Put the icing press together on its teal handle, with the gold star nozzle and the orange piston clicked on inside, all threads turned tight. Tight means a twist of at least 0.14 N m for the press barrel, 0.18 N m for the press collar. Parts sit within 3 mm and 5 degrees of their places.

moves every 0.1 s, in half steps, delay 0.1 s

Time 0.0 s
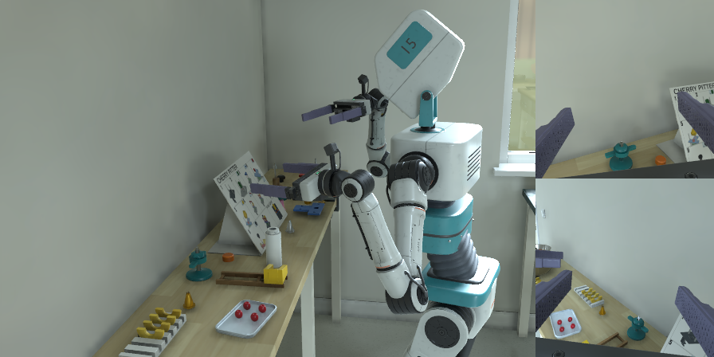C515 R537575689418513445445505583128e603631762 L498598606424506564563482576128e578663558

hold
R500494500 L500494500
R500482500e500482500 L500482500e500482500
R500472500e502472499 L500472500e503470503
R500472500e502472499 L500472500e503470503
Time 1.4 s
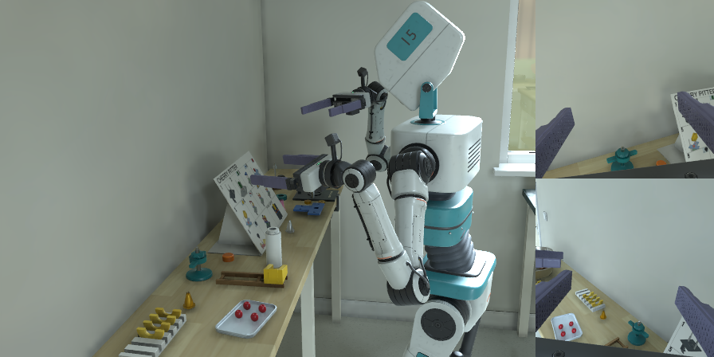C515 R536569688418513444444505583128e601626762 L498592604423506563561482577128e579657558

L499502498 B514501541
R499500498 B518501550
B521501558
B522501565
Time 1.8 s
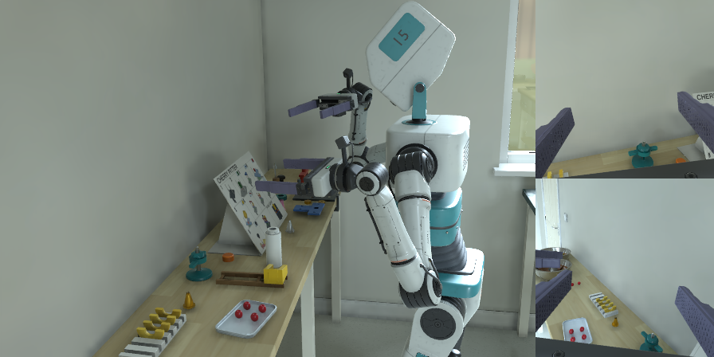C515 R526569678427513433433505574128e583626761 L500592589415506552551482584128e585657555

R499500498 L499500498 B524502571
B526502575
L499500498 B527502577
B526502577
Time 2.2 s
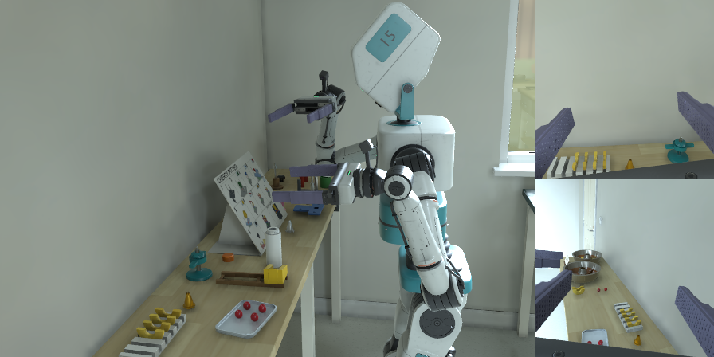C515 R512569658443513419419505558128e552626752 L507592566406506532531482593128e597657552

B526502575
B525501572
B523501567
R501500502 B520501560
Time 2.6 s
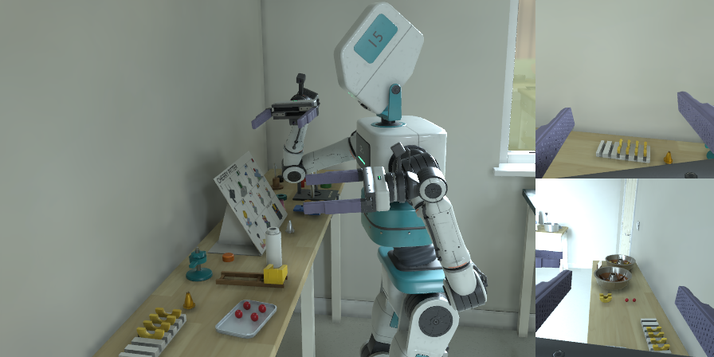C515 R504569636463513408408505538128e520626736 L519592545401507510509482598128e611657551

L500500500 B518501552
B515501543
R499500502 B511501533
B507500522
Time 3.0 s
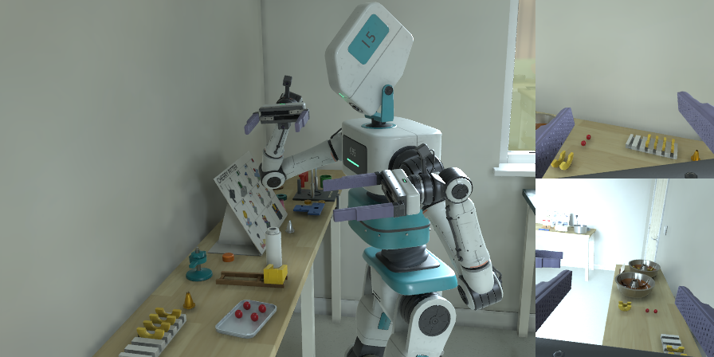C515 R501569620477513403403505523128e501626720 L530592532400507495494482598128e620657553

L501498502 B504500510
hold
R499500502 L497500503
hold
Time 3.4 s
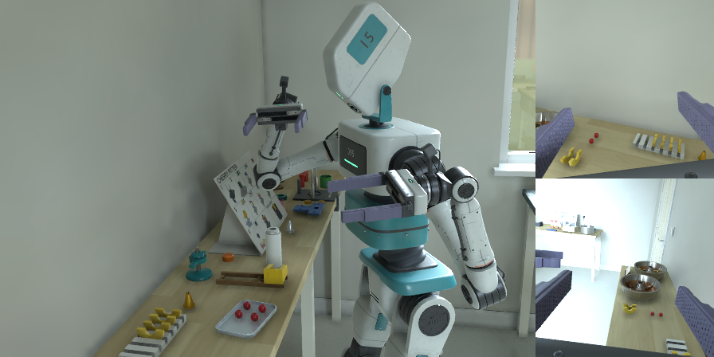C515 R500569617480513403402505521128e496626716 L532592530401507492491482598128e622657553

hold
hold
L477514508497502497460
L453530517494504491460
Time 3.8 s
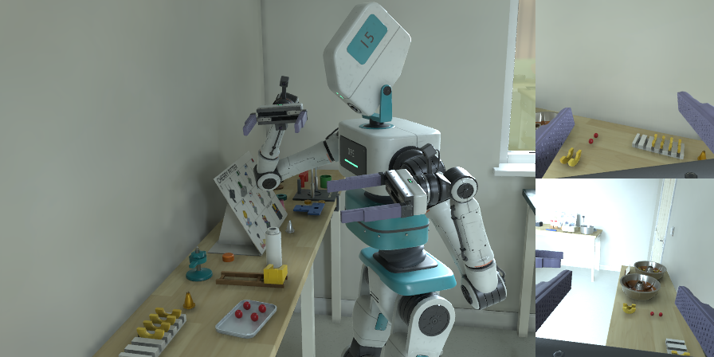C515 R500569618480513403402505521128e496626716 L531592531401507492491482598128e622657553

L432544524493506487460
L421552531490506486500
L417554539490508484461
L416554543489510482500
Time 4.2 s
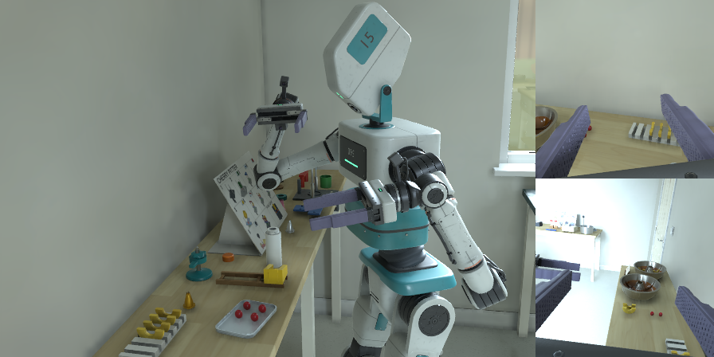C515 R500569618480513403402505521128e496626716 L515603537401516496494490599084e622655551

L419554544487510483500
L420554548487510483500
L421552552489514482500
L424552555489516480500
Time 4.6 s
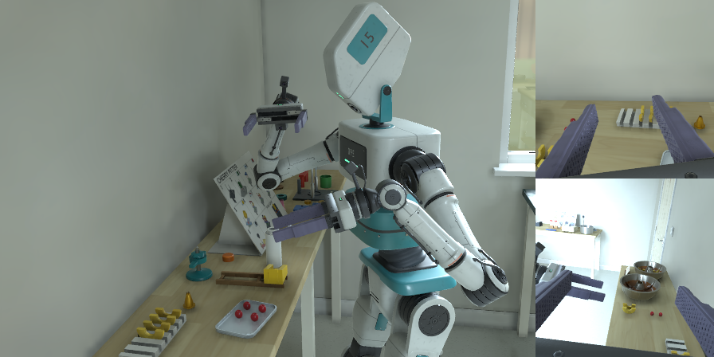C515 R500569618480513403402505521128e496626716 L497614547404529502502499600068e617648541

L429550558487516483500
L433548559487516483500
L437546560489516482500
L442546561489516482500e410486489
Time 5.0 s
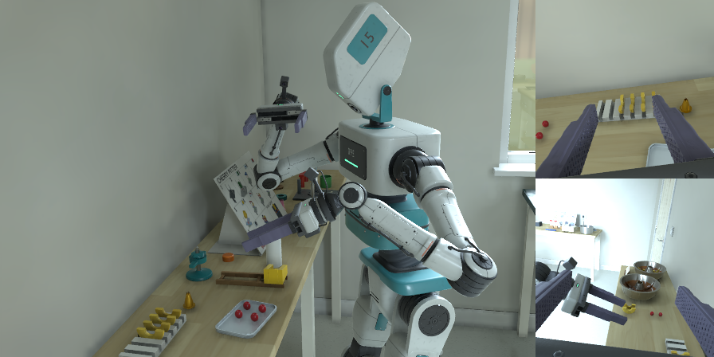C515 R500569618480513403402505521128e496626716 L482626560410542510514507599068e605635529

L441546567489520482500e397516511
L442544578489524482500
L446544585489526482500
L451542588492526484500
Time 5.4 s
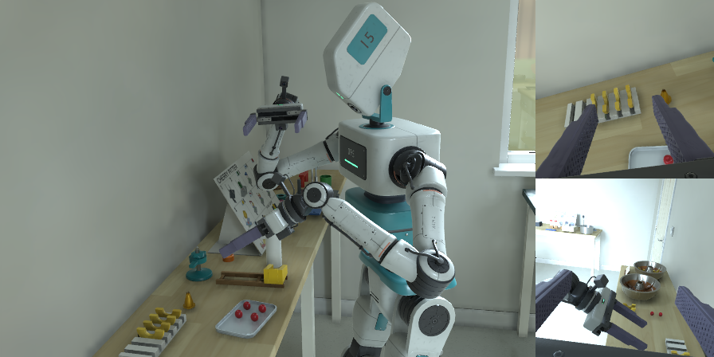C515 R500569618480513403402505521128e496626716 L469636576419555519531513594068e583636530

L456540592492528484500
L461538595492528486500
L468536598494528485500
L475534600494530485500
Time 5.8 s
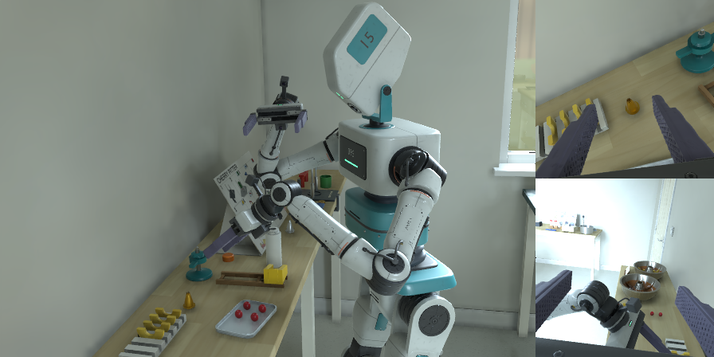C515 R500569618480513403402505521128e496626716 L460645597432566531551514585068e563638539

L479530601495532489500
L484530604497532488500
L491528606499530490500
L497526606500530492500
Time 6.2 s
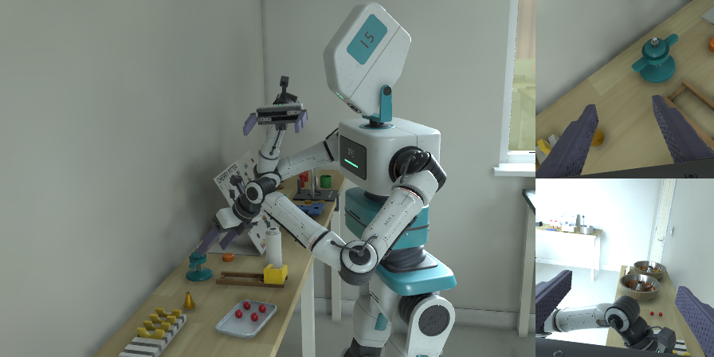C515 R500569618480513403402505521128e496626716 L455652619448574543571510569068e547637550

L504524607500530494500e458502561
L508522608502528493500e463504564
L514524606504528493500e469504562
L517526603505526495500
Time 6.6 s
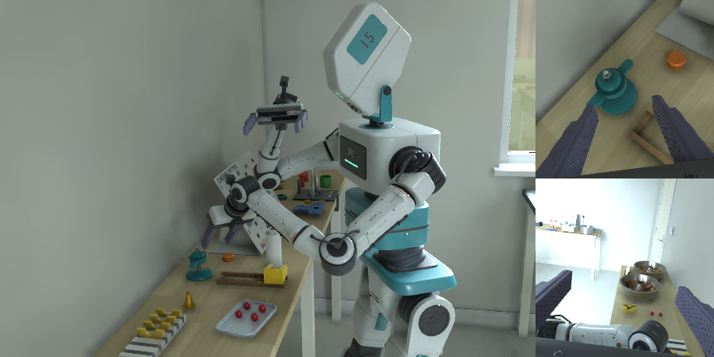C515 R500569618480513403402505521128e496626716 L457657643463576554586505552068e537637564

L520528604505524497500
L521530602505522497500
L521540596503520497500
L517548587504516499500
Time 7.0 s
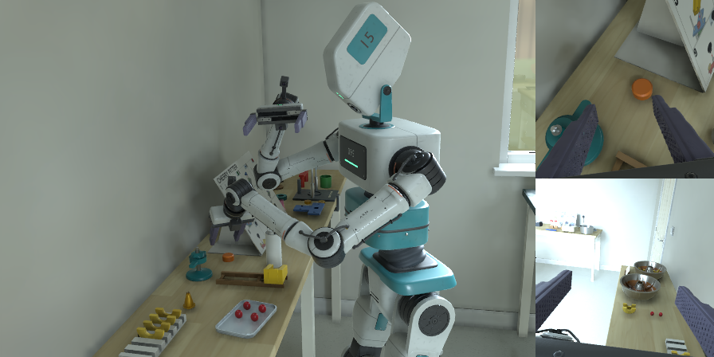C515 R500569618480513403402505521128e496626716 L461664666476575562594501535068e532637577

L509548564504510501500
L503542541
L501524518
L499508504500500500500
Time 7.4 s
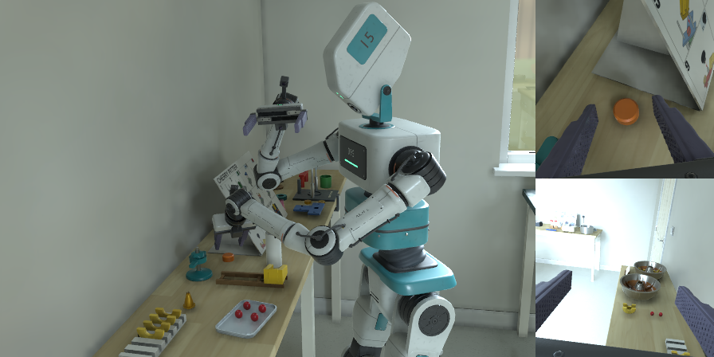C515 R500569618480513403402505521128e496626716 L463674679480574565596500529068e532640587

L500500500
hold
L500502500500500500488
L497514505
L495526512
